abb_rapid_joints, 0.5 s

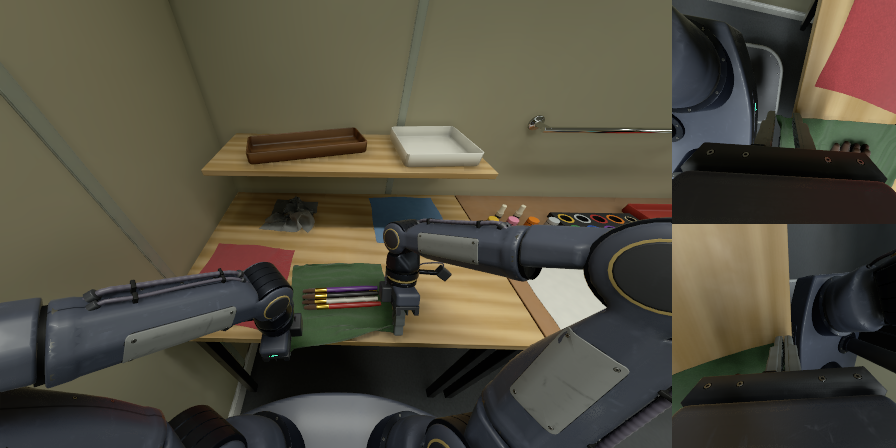R joints -8 19 11 114 -11 81 -60, 279 -144 20, -47 0 -88, -88 0 47, 2. L joints -25 2 12 133 -19 59 -37, 246 112 13, 0 0 -100, 100 6 0, 24. Torso joints 309. Base. Head 0 42. Camera 55 0 550, 74 0 -67, 0 -100 0
T_ROB_R: MoveAbsJ [-8.4,19.0,10.6,113.9,-10.9,81.0,-60.5], vmax, fine, tool0;
T_ROB_R: g_MoveTo 1.8;
T_ROB_L: MoveAbsJ [-25.3,2.0,11.8,133.3,-19.3,58.9,-37.3], vmax, fine, tool0;
T_ROB_L: g_MoveTo 24.3;
Set_torso [309.0];
Set_base [0.0,0.0,0.0];
Set_head [-0.1,42.1];

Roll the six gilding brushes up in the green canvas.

T_ROB_R: g_MoveTo 4.4;
T_ROB_L: MoveAbsJ [-24.5,3.2,11.1,132.1,-20.0,58.6,-38.3], vmax, fine, tool0;
Set_base [0.2,0.2,0.0];
Set_head [-0.1,42.2];
